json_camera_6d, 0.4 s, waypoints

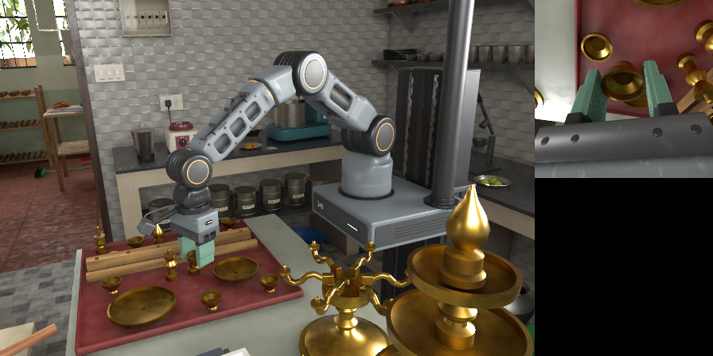R -146 160 865, 3 95 31, -74 -18 65, 43. Base. Camera 528, -3 -95 -31
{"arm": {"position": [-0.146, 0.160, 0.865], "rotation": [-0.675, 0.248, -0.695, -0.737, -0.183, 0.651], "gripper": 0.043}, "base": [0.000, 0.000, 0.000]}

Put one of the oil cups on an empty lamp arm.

{"arm": {"position": [-0.059, 0.104, 0.762], "rotation": [-0.699, 0.259, -0.666, -0.713, -0.179, 0.678], "gripper": 0.033}, "base": [0.000, 0.000, 0.000]}
